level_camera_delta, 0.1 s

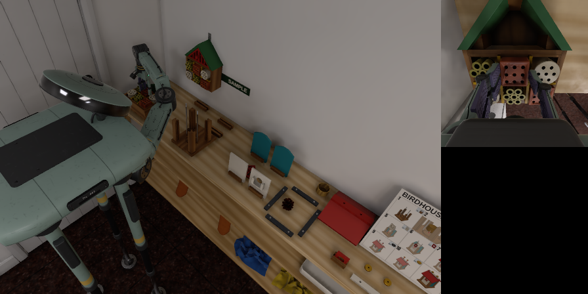R -367 1072 1428, 0 100 0, 74 0 -67, 51. Base. Camera 1187, 4 73 68, 100 -6 0

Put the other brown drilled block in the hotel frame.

R500499500500500500490 B500500500
